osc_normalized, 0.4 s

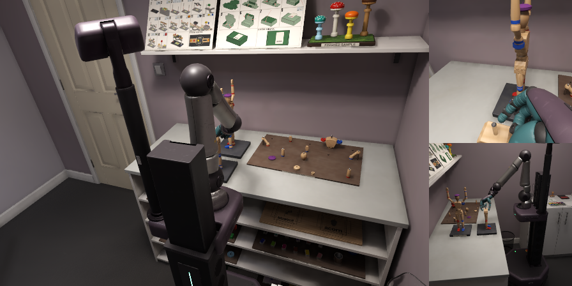R 426 138 204, -1 65 -76, 100 0 -1, 25, tips 15 19 124, 15 75 125, 7 44 74, -10 41 66, -22 39 59. Base. Camera -644 -398 859, 77 39 -50, 39 -91 -10

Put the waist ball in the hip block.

[0.021, -0.159, 0.113, -0.109, 0.003, 0.070, 0.48, 0.000, 0.000, 0.000, 0.000, 0.000, 0.000, 0.000, 0.000, 0.000, 0.000, 0.000, 0.000, 0.000, 0.000, 0.000, 0.000, 0.000, 0.000]
